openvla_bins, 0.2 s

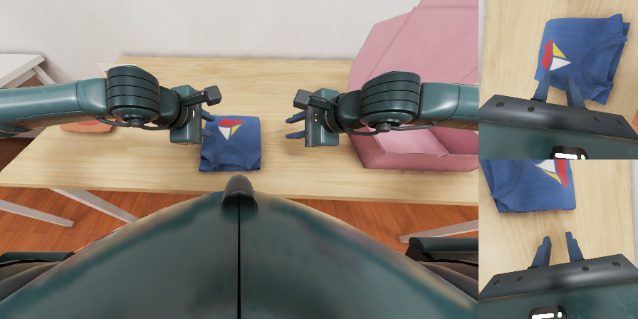R 138 -82 422, -34 0 94, 0 -100 0, 30. L -78 -88 422, 33 1 94, 1 100 -1, 30. Base. Head 0 55. Camera 1167, 0 -57 -82

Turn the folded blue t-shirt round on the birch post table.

128 128 128 128 128 128 69 128 128 128 128 128 128 70 147 114 128 128 128
